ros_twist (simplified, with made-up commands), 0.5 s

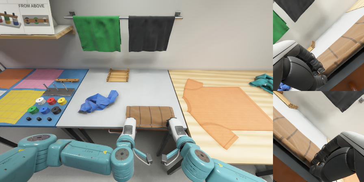R 426 -162 787, 43 0 -90, 90 -1 43, 0, tips 16 43 123, 21 56 125, 4 55 124. L 428 23 788, 42 -1 -91, -91 1 -42, 0, tips 16 -42 122, 21 -56 124, 5 -55 124. Base. Head 0 45. Camera 180 0 1290, 71 0 -71, 0 -100 0

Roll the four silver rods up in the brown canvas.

right_twist: {linear: {x: -0.002, y: 0.000, z: -0.003}, angular: {x: 0.00, y: 0.00, z: 0.00}}
right_gripper: {position: 0.020}
right_thumb: {thumb_x: -0.002, thumb_y: -0.029, thumb_z: 0.003}
right_index: {index_x: 0.000, index_y: 0.021, index_z: 0.002}
right_middle: {middle_x: 0.000, middle_y: 0.012, middle_z: 0.001}
left_twist: {linear: {x: -0.002, y: 0.001, z: -0.003}, angular: {x: 0.00, y: 0.00, z: 0.00}}
left_gripper: {position: 0.020}
left_thumb: {thumb_x: -0.002, thumb_y: 0.026, thumb_z: 0.006}
left_index: {index_x: 0.000, index_y: -0.018, index_z: 0.004}
left_middle: {middle_x: 0.000, middle_y: -0.012, middle_z: 0.003}
cmd_vel: {linear: {x: 0.000, y: 0.000}, angular: {z: 0.000}}
head: {pan: 0.00, tilt: 0.00}
